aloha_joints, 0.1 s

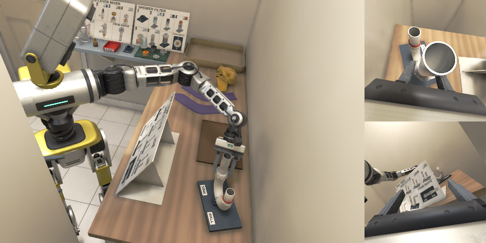R joints -49 10 -2 128 -60 59 -88, 216 -59 136, 46 85 26, 85 -34 -41, 110. L joints 103 79 -115 72 -46 61 -70, 488 477 158, 42 -47 -77, -74 -67 0, 49. Torso joints 472. Base. Camera 878 -15 923, -61 43 -67, 50 86 10
[1.795, 1.383, -2.013, 1.249, -0.805, 1.058, -1.227, 0.45, -0.849, 0.174, -0.040, 2.237, -1.045, 1.027, -1.533, 1.00, 0.472, 0.000, 0.000, 0.000]

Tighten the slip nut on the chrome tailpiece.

[1.789, 1.375, -2.011, 1.232, -0.793, 1.072, -1.252, 0.57, -0.848, 0.174, -0.041, 2.237, -1.045, 1.027, -1.533, 1.00, 0.472, 0.000, 0.000, 0.000]
